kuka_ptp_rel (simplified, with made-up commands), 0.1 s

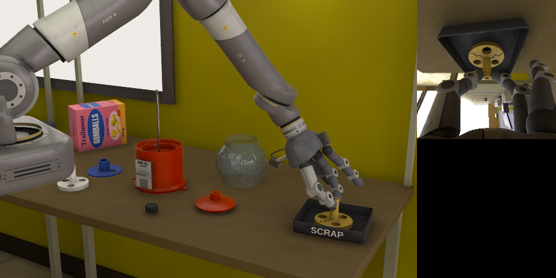R joints 15 52 1 90 -69 35 9, 704 -291 71, 22 -50 -84, 94 34 4, 13, tips 0 -18 175, 30 98 175, 0 18 177, -30 98 176. Torso joints 728. Camera -275 -1084 591, 58 76 -29, 79 -61 -1

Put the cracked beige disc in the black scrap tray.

PTP_REL {A1 0.07, A2 -0.01, A3 0.04, A4 0.00, A5 0.00, A6 -0.02, A7 -0.04}
GRIP(0.0)
